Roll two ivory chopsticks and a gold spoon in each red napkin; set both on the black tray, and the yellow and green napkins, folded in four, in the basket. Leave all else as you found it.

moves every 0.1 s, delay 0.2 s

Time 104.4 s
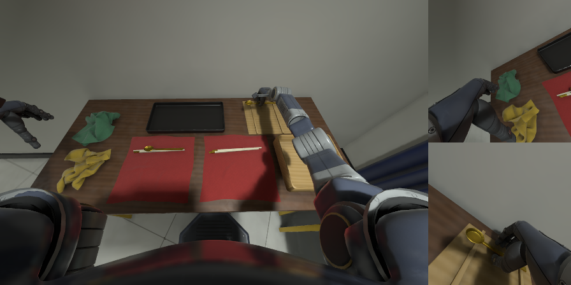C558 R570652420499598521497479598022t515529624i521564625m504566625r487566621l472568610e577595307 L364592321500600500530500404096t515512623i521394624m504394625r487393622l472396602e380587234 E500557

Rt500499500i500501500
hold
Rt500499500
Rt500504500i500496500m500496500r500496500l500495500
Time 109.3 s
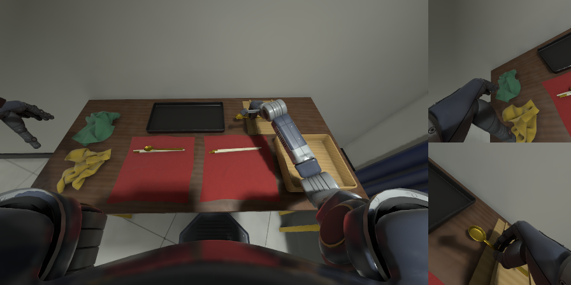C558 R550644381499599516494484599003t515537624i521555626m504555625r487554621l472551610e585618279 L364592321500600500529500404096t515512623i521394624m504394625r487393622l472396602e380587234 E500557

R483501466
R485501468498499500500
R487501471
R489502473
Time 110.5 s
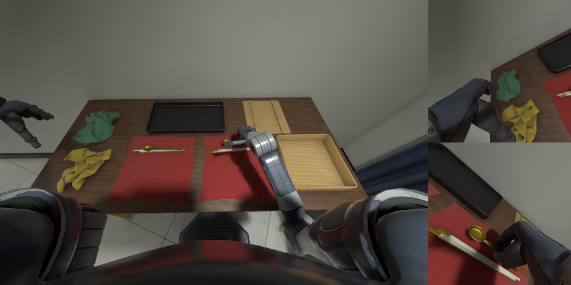C558 R532647343499599511492489599003t515537624i521555626m504555625r487554621l472551610e568632249 L364592321500600500529500404096t515512623i521394624m504394625r487393622l472396602e380587235 E500557

R499505494499499500500
R500506498
R501507499
R502506499
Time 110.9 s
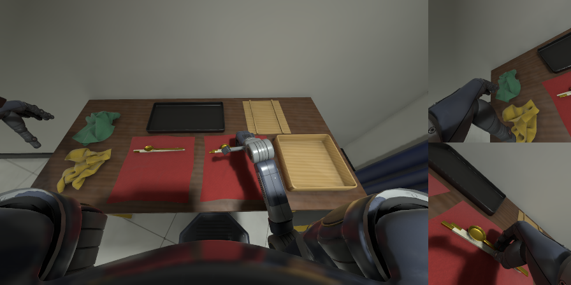C558 R531649339499600510491490599003t515537624i521555626m504555625r487554621l472551610e557634241 L364592321500600500530500404096t515512623i521394624m504394625r487393622l472396602e380587235 E500557

R501505499i499491496m501497499
R501503499
hold
hold
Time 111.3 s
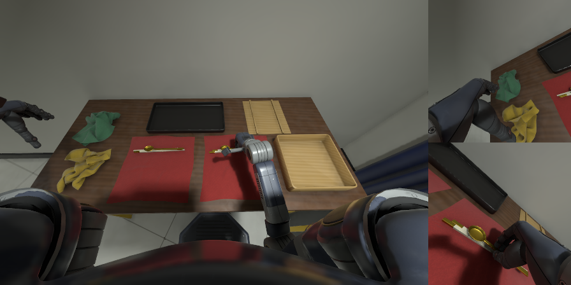C558 R531652339499600509491491599003t515537624i521555626m504555625r487554621l472551610e553633239 L364592321500600500529500404096t515512623i521394624m504394625r487393622l472396602e380587235 E500557

R501500499
hold
hold
R501500498500498500500
R501500498501496500500
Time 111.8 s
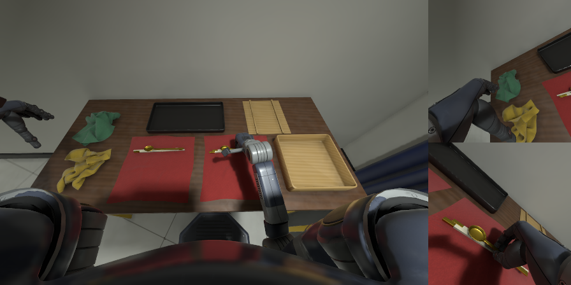C558 R531652339499600509491491599003t515537624i520555625m505555625r487554621l472551610e552633239 L364592321500600500529500404096t515512623i521394624m504394625r487393622l472396602e380587235 E500557

R501500498501495501500
R501501498500495501500
hold
R501500499500499500500
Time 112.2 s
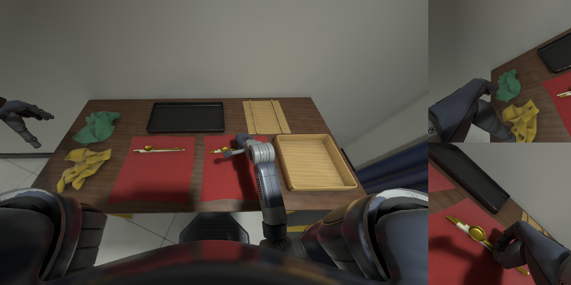C558 R531652339498599510485490598003t515537624i520555625m505555625r487554621l472551610e549633237 L364592321500600500530500404096t515512623i521394624m504394625r487393622l472396602e380587235 E500557

hold
hold
Rt499506498i500496499m500499500r500499500
Rt500501500i500499500m500499500r500499500
Rt500499500i500501500m500501500r500502500l500502500
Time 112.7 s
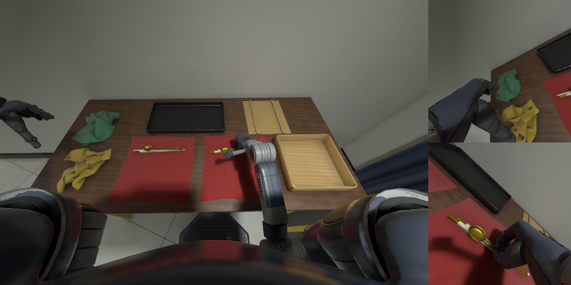C558 R531653339498600510483490598003t515537624i520555625m505555625r487554621l472551610e549633237 L364592321500600500529500404096t515512623i521394624m504394625r487393622l472396602e380587235 E500557

Rt500498500i500503500m500503500r500503500l500503500
Rt500497500i500504500m500505500r500505500l500505500
Rt500493500i500509500m500509500r500509500l500512500
Rt500493500i500509500m500509500r500510500l500515500
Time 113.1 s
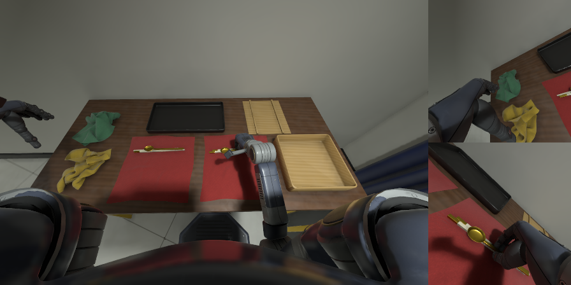C558 R531652339498600510484490598007t515535624i520557625m505556625r487555622l472553610e549633237 L364592321500600500530500404096t515512623i521394624m504394625r487393622l472396602e380587235 E500557

Rr500508500
hold
hold
hold
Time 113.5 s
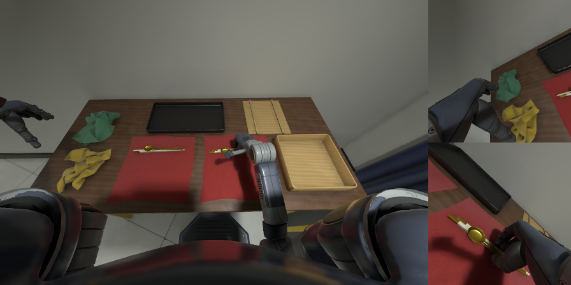C558 R531653339498600510484490598024t514528624i520566625m505566625r487566622l472568610e549633237 L364592321500600500530500404096t515512623i521394624m504394625r487393622l472396602e380587235 E500557

hold
R501496499t500499500
R502491500t500498500i501502500m499502500r500502500l501502500
R503486500
R503483500t500497500i500502500m500503500r500502500l500503500
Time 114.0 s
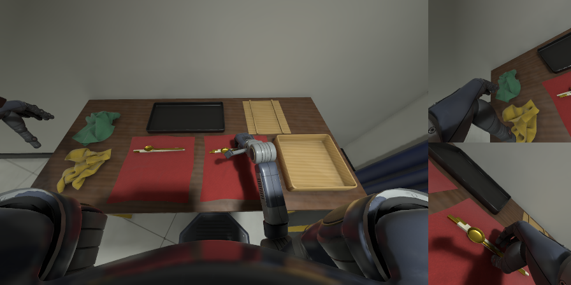C558 R531651339498600510483490598026t515527624i520567625m505567625r487568622l472569610e550633238 L364592321500600500529500404096t515512623i521394624m504394625r487393622l472396602e380587235 E500557

R503482501
R504484502i500502500m500502500r500502500e535497522
R508487503499501500500e530495520
R512490505499502500500t501498500i500502500m500501500r500502500l500502500
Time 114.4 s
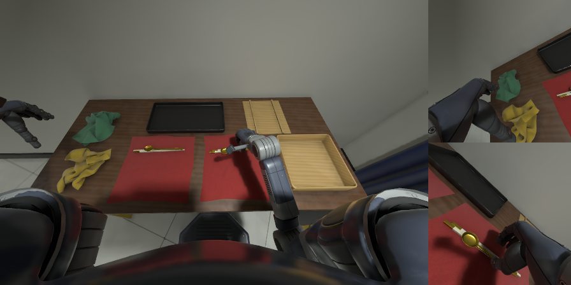C558 R532644340498599510484490598031t514524624i521569625m504570625r487570622l472573610e561633244 L364592321500600500529500404096t515512623i521394624m504394625r487393622l472396602e380587235 E500557

R517491509498503500500
R522492511497504500500t500498500i500501500m500501500
R525492513497505500500m500501500
R526493513496506500500t500499500i500501500m500501500r500501500l500501500
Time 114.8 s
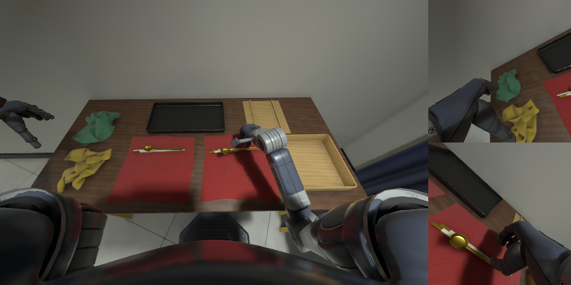C558 R537640343499600507487493599035t515522624i521572626m504571625r487572622l472574610e572631253 L364592321500600500530500404096t515512623i521394624m504394625r487393622l472396602e380587235 E500557

R525494513496506500500m500501500
R523495512497505500500
R517497508498503499500
R511498505499502499500
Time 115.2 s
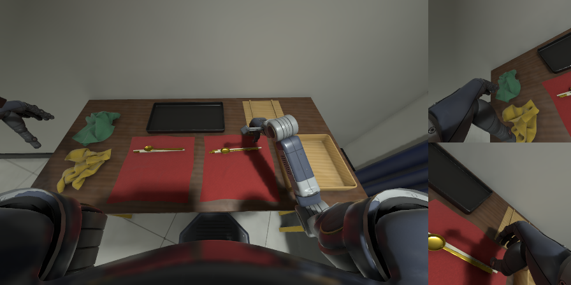C558 R548638348499600502496498600037t515521624i521573626m504573625r487573622l472575610e580627261 L364592321500600500529500404096t515512623i521394624m504394625r487393622l472396602e380587235 E500557

R506498502
hold
hold
hold
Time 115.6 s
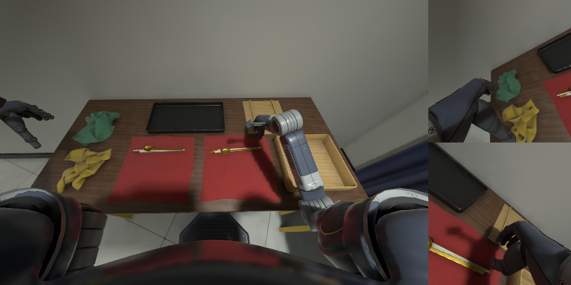C558 R552637351500600500498500600037t515521624i521573626m504573625r487573622l472575610e583625264 L364592321500600500530500404096t515512623i521394624m504394625r487393622l472396602e380587235 E500557

hold
R499500500 B499499500
R497500501 B498497500
R496500501 B497494500
R495500502 B497493500
R494500504 B496492500
R492499505 B495491500
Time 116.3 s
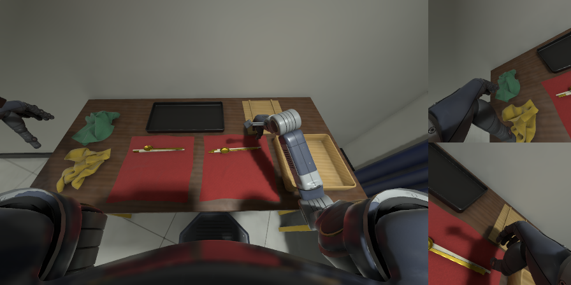C558 R551637351500600500498500600037t515521624i521573626m504573625r487573622l472575610e583625265 L364592321500600500529499404096t515512623i521394624m504394625r487393622l472396602e381587235 E500557

R489499505 B494489500
R489500505e502495512 B493488500
R489500506 B493487500
R488499506 B493487500
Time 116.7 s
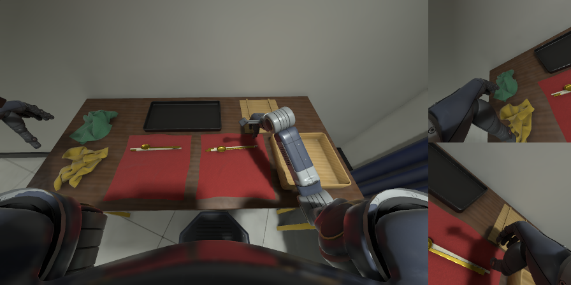C558 R547637353500600500498500600037t515521624i521573626m504573625r487573622l472575610e583624268 L364592321500600500529500404096t515512623i521394624m504394625r487393622l472396602e381587234 E500557

R488499507 B493486500
R487500507 B492486500
R487500506 B492486500
R487499506 B492487500
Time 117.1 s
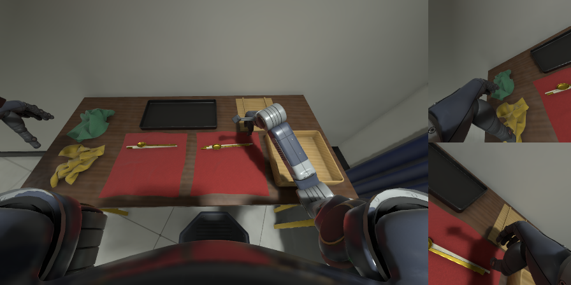C558 R541637357500600500498500600037t515521624i521573626m504573625r487573622l472575610e583622274 L364592321500600500530500404096t515512623i521394624m504394625r487393622l472396602e380587235 E500557

R487499506 L501499498 B493487500
R487499506 B493487500
R489500506 B493487500
R490500506 B494489500
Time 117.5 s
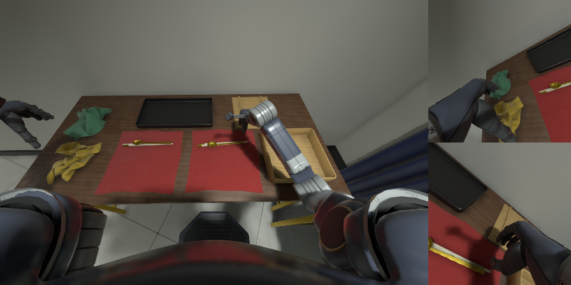C558 R534637360500600500498500600037t515521624i521573626m504573625r487573622l472575610e581620280 L364592321500600500530500404096t515512623i521394624m504394625r487393622l472396602e380587235 E500557

R491499505 B495490500
R492499504 B495491500
R494500503 B496493500
R495499501 B497495500
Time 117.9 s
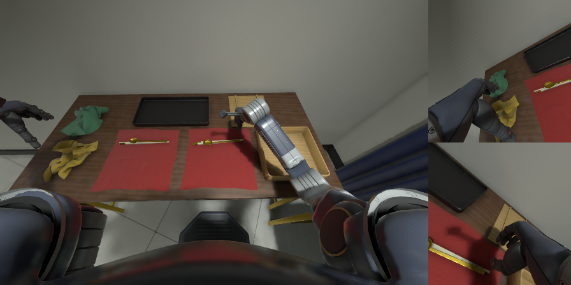C558 R529637363500600500498500600037t515521624i521573626m504573625r487573622l472575610e579618284 L364592321500600500530500404096t515512623i521394624m504394625r487393622l472396602e380587235 E500557

R496499501 B498496500
hold
hold
hold
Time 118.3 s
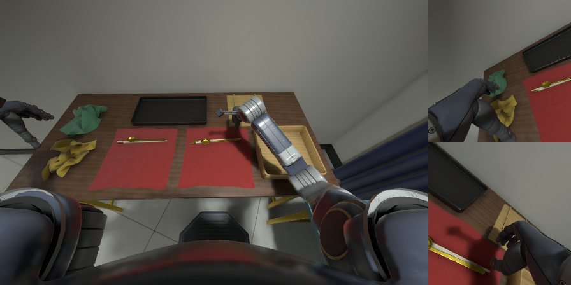C558 R527637364500600500498500600037t515521624i521573626m504573625r487573622l472575610e578617286 L364592321500600500530500404096t515512623i521394624m504394625r487393622l472396602e380587235 E500557

hold
hold
hold
R501500499
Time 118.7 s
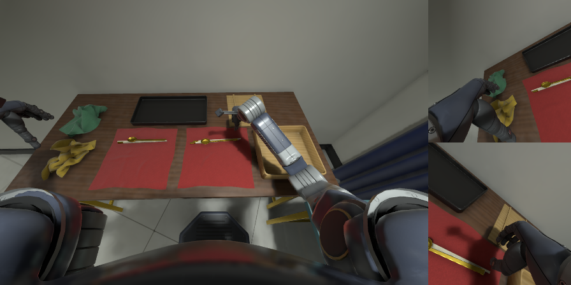C558 R527637364500600500498500600037t515521624i521573626m504573625r487573622l472575610e578617286 L364592321500600500529500404096t515512623i521394624m504394625r487393622l472396602e380587234 E500557

Re499498499 L501496499e500496501
Re499495496 L501491499e500492501
R501500499e499491494 L501486499e500487501
Re499489493 L501484499e500484501
Re499488492 L501483499e500483501
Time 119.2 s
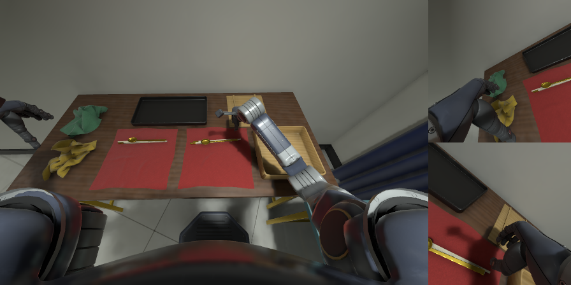C558 R527638364500600500498500600037t515521624i521573626m504573625r487573622l472575610e578618285 L364592321500600500530500404096t515512623i521394624m504394625r487393622l472396602e380587234 E500557

Re498488493 L501483499e500483501
Re498489494 L501484499e500485501
R501499499e499491495 L501487499e500488501
Re499494497 L501491499e500492501
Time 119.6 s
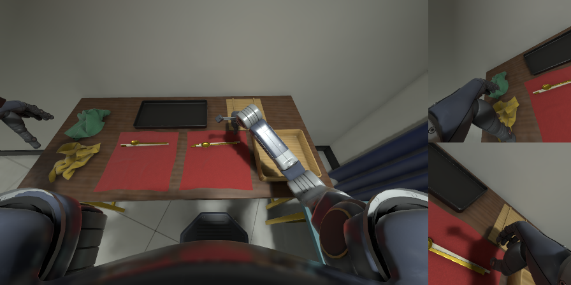C558 R527646364500600500498500600037t515521624i521573626m504573625r487573622l472575610e577620282 L364592321500600500529500404096t515512623i521394624m504394625r487393622l472396602e380587235 E500557

hold
hold
hold
hold
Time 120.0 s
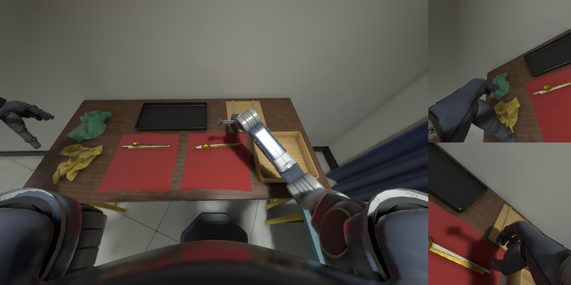C558 R527650364500600500498500600037t515521624i521573626m504573625r487573622l472575610e577621280 L364592321500600500530500404096t515512623i521394624m504394625r487393622l472396602e380587235 E500557

L505500500r500501500
L509502501r500502500l500501501
L515505504500501500500t500494502i500503501m500502500r500502500
L520507507500502500500t500497501m500503500r500503500l500502501
L526510509500502500500t500492502i500504501r500503500l500502501
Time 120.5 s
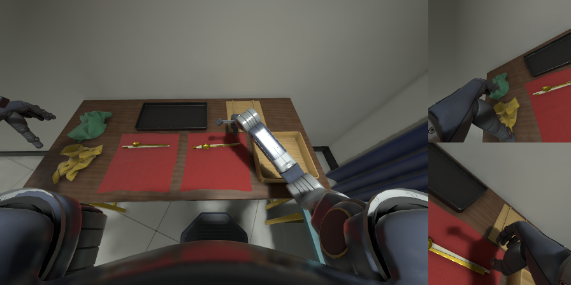C558 R527649364500600500498500600037t515521624i521573626m504573625r487573622l472575610e577621280 L366593321500600500530500404096t515512623i521394624m504394625r488394622l472396602e381588235 E500557

L531512511500502499500t500480504i500511503m500508501r500505500l500504502
L536514513501503499500t500497500i500504500m500505500l500501501e504509508
L539516514501503500500t500494501i500504501m500502500r500504500l500503502e504510510
L543518515500503500500t500508498i500495499m500502500r500503500l500499499e504511513
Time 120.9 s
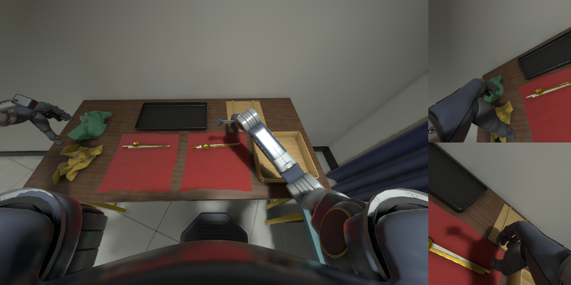C558 R527649364500600500498500600037t515521624i521573626m504573625r487573622l472575610e577621280 L376597326501600499527499404087t515501626i521401626m504398626r488399622l472399604e382591238 E500557

L546520517500504499500t500500499i500499498m500504500r500505500l500504502
L547520518500504499500t500499498i500502498r500505500
L548521517500504499500t500494499i500507499m500504500r500505500l501505503
L548521517501503499500t500499499i500502499m500505500r500505500e508511522
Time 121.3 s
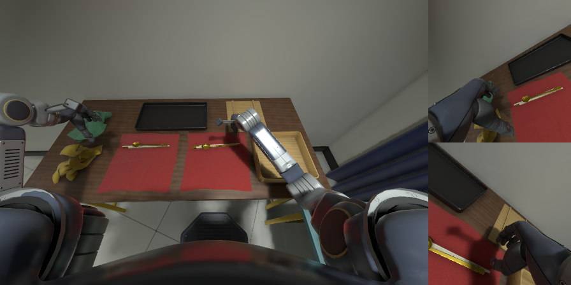C558 R527649364500600500498500600037t515521624i521573626m504573625r487573622l472575610e577621280 L394605333501600500522500402083t515501626i521403627m504403626r488404622l472401605e384596243 E500557

L548522517501503499500t500498500i500503500m500508500r500505500l500506502e509510523
L547521517501504499500t500497500i500504500m500505500r500505500l500507502e510509524
L546521517500504499500i500505500m500505500r500505500l500508501e511509525
L543521516500503499500t500497500i500504500m500505500r500505500e512509525
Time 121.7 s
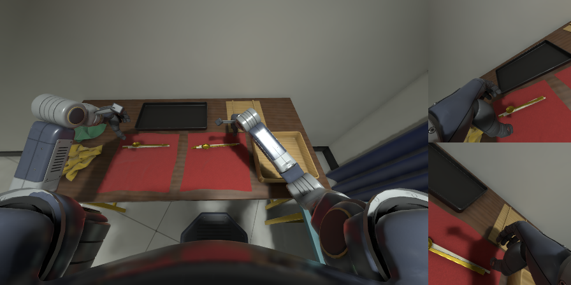C558 R527649364500600500498500600037t515521624i521573626m504573625r487573622l472575610e577621280 L415615341503600500517500401072t515497625i521409625m504410626r488411622l473407608e387601253 E500557

L540520514501503499500t500497500i500504500m500505500r500505500l500504500e513509523
L537519513501503499500t500497500i500504500m500505500e513508520
L533518511t500497500i500504500m500504500r500504500l500503500e513506519
L531517510501502499500t500497500i500505500
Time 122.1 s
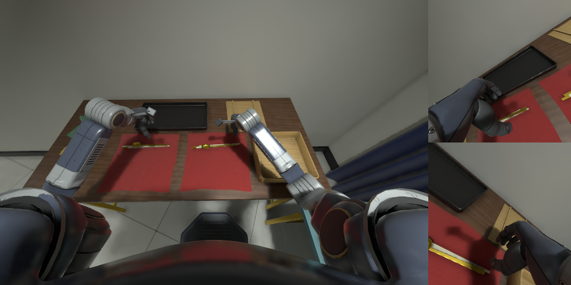C558 R527649364500600500498500600037t515521624i521573626m504573625r487573622l472575610e577621280 L433625348504600500512500401062t515493625i521415626m504417626r488417622l473416609e392605263 E500557

R501501499 L529517509500503499500t500496500i500505500m500503500r500503500l500502500
R501502500500500501500 L529518510500502499500t500496500
R501503501500500502500 L530519510501502499500t500496500i500502500m500503500r500502500l500502500
R502504501500501502500 L530519509501502499500t500496500
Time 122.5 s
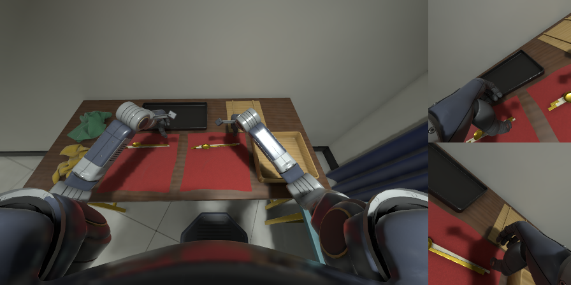C558 R527649364500600500498500600037t515521624i521573626m504573625r487573622l472575610e576621280 L447633353505600500508500400053t515489625i521421626m504421626r488421622l473419609e398608270 E500557

R502505501500501502500 L529519509500502499500t500494499i500504499m500502499r500502500l500502500e513503515
R502506501500501503500 L529520509500502499500t500497500i500502500m500501500e513502515
R502506501 L528519509501502499500t500494500i500503500m500503500r500502500l500502500e514503514
R501506501500500502500 L526518508501502499500t501488498i500506499m500505499
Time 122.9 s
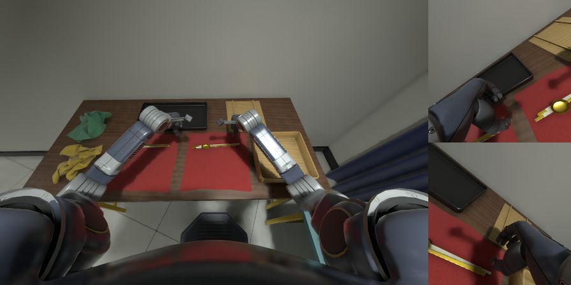C558 R527651365497600500499500600037t515521624i521573626m504573625r487573622l472575610e576622279 L460642358507600500505500400044t515483624i521424625m504424625r488423622l472421609e404610277 E500557

R501505502501500503500 L524517508500502499500t500498500i500501500m500501500r500502500l500502500
R502505502501501503500 L522516507500502499500t499503500
R502505501500501502500 L520514506501501499500t499505501m500499501
R501504500500500502500 L517512505501501499500
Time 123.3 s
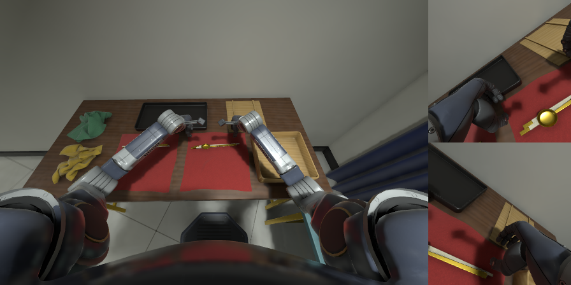C558 R527654366493600500499500600037t515521624i521573626m504573625r487573622l472575610e576623277 L472650362508600500502499400031t516474624i521429625m504428625r488425622l472423609e411612282 E500557

R501503500 L513510504
R501502500500500501500 L509506502500501499500
R500501500 L506503501
hold
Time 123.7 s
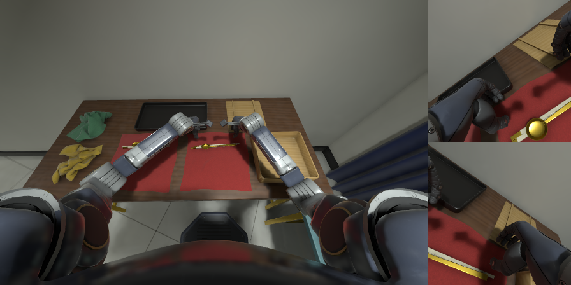C558 R528656367491600500500500600037t515521624i521573626m504573625r487573622l472575610e576623276 L479656365509600500500500400038t515480624i521427625m504427626r488426622l472424609e416613286 E500557

R500500499
L500499499
hold
L500500499
R500502499 L500502499501500500500
R500505499501501500500 L500505500
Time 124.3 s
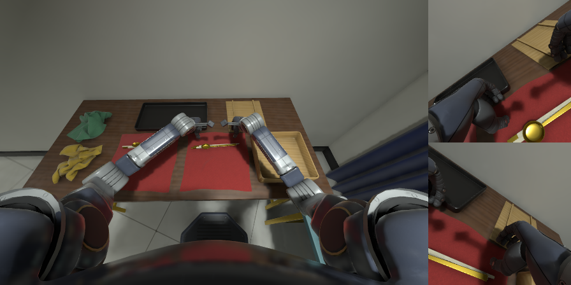C558 R528657367490600500500500600037t515521624i521573626m504573625r487573622l472575610e576623276 L481657366510600500499500400038t515480624i521427625m504427626r488426622l472424609e417613286 E500557

R500508498502500500500 L500508500501500500500e500500499
R500510498502500500500 L500510500502500500500e500501498
R500510498502500500500 L500511500
R500510498 L500510499501500500500
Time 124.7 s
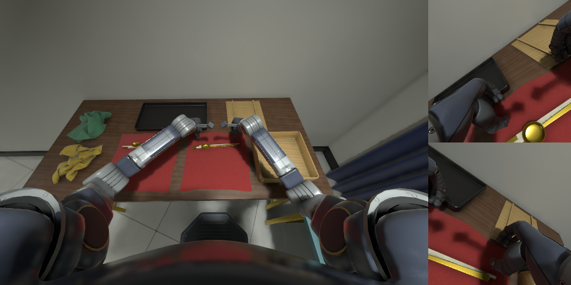C558 R528659367490599501500499600037t515521624i521573626m504573625r487573622l472575610e575624274 L481659366510600501499501400038t515480624i521427625m504427626r488426622l472424609e417613285 E500557

R501508499 L500508499501500500500
R500507499 L499507499
R499506499 L500506499
R499505499 L500505499
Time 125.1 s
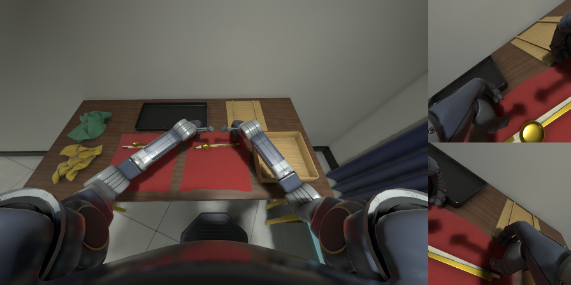C558 R528664367490599503500497600037t515521624i521573626m504573625r487573622l472575610e575625272 L481664366510599503499503400038t515480624i521427625m504427626r488426622l472424609e417615284 E500557

R500504499 L500504499
R501504499 L500504499
R501503499 L500503500m500500499
hold
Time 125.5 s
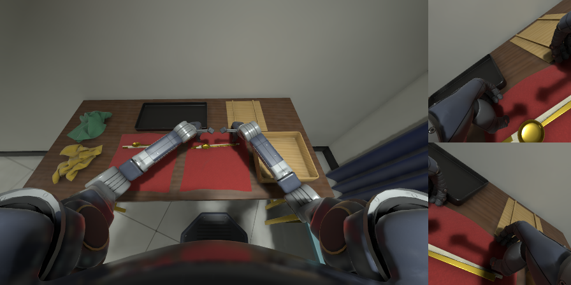C558 R528666367490599503500497600037t515521624i521573626m504573625r487573622l472575610e574626272 L481666366510599503499503400038t515480624i521427625m504427626r488426622l472424609e418616283 E500557

R500503500 L500503500
hold
Rt499499500 Lm499499501
hold
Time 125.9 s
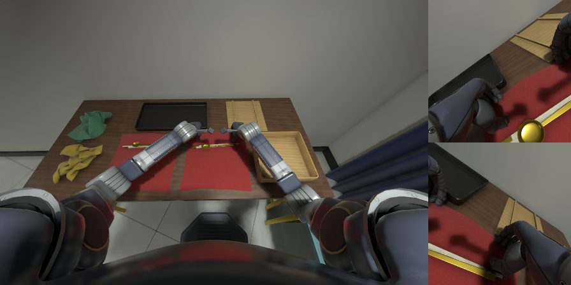C558 R528666367490599503500497600037t515521624i521573626m504573625r487573622l472575610e574626272 L481666367510599503500503400038t515480624i521427625m504428625r488426622l472424609e418616284 E500557

Rt500503500i500497500m500498500r500497500l500497500 L500503499t500496500i500503500m500502500r500504500l500504500
R500503498t500510499i500494499r501494500l500494500 L500503498t501490498i500505499r500506500l500506500
R500502496t501521496i500489498m500495499 L500503496t502479495i500510498m500505499l500506500
R501502495t502528491i500486496m500492498r500495500l501495500 L500503496t503472491i500514497m500507498r500504500l500504500
R501502495t502522492i499488496m500491498r500496500l501495500 L500502496t502479493m500508498r500503500l500503500
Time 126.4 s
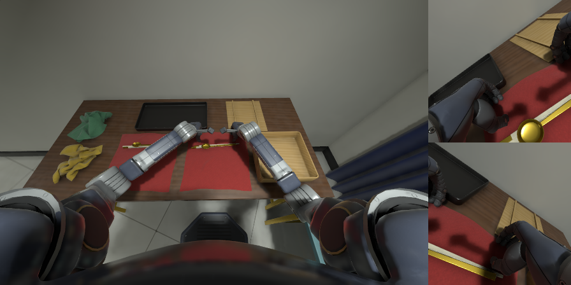C558 R528666367490599503500497600029t515526624i521568625m504571625r488569622l472571610e574626272 L481666367510599503499503400029t515474623i521431625m504429625r488431622l472429609e418616284 E500557

R500501495i499491498m500493499r500495500l500495500 L500501495t501488496i500508498m500507499r500504500l500504500
R500500495t501506499m500495500r500496500l500496499 L500501494t500497500i500504499m500505500r500505500l500505500
R500500495t501505499i500493499m500496500r500496500l500496499 L500501495t500494499i500507498m500505500r500505500l500505500
R500500496t501507498i500492498m500496500r500495500l500496500 L500501495t500493498i499508498m500504500r500505500l500504500
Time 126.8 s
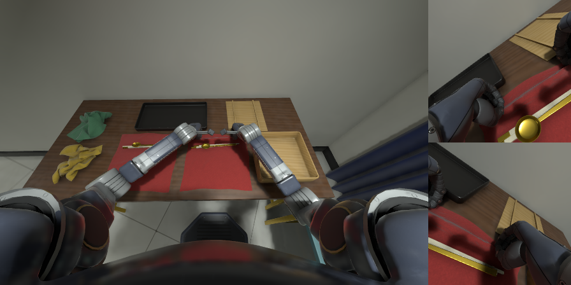C558 R528667365490599503500497600000t517549617i520557623m504561623r488563622l472565610e574627270 L481667365510599503499503400000t517451617i521442623m504438623r488435621l472434609e418616282 E500557

R500500496t501507497i500490497m500495499r500495500l500496500 L500501495i499509498m500504500l500504500
R500500496t502508497i500489496r500496500l500496500 L500501495t501492496i499510497m500504499r499504500l500504500
R500501496t502508497i500488496m500496499r500497500l500497500 L499501495t501491496i500511496
R500501496t502509496i499489496r500498500l500497500 L499501495m500503500r500503501l500502500
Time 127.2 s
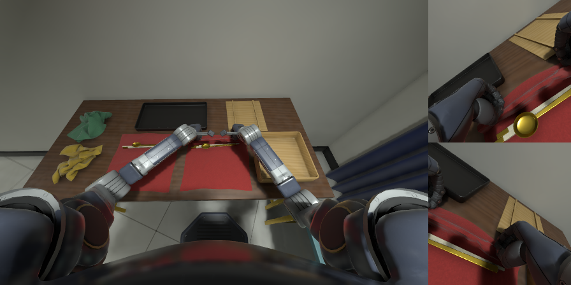C558 R528667364490599503500497600000t516550618i521556624m504556623r488557621l472560609e573627268 L481667363510599503499503400000t516450618i520442624m504443623r488441621l472439609e418617281 E500557

Rt502510496i499488496m500496499r500498500 Lt502491496i500511496l501502500
Rm500495499r500498500l500498500 Lt502490496i499512496m500503500
Ri499488495 L500501499r500501500l500502500
R501501499t503511495i498488495m501495499r500498500l500498500 Lt502490495i499513495r500501500l500502500
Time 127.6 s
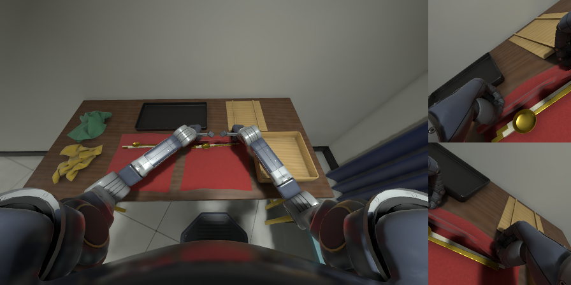C558 R528667363490599503500497600000t515550618i522555624m504556623r488554621l472556609e573628267 L481667363510599503499503400000t516449618i521443624m504446623r488445621l472442609e418618280 E500557

Rt503511495i498487495m501496499 Lt502489495i500514495m501503499r500502500l500502500
Rl500498500 Lt499510506i501501501m500500502r500503500l500504500
Rm500496499r500499500 Lt499509506i500502501m500501502r500504500l500505500
R500501499t500490506i500498501m500499502r500496500l500496500 Lt499506504i499504500m500501502r500504500l500505500
Rt500491506i500496501m500498502r500495500l500496500 Lt499499501i500505500m500503501r500504500
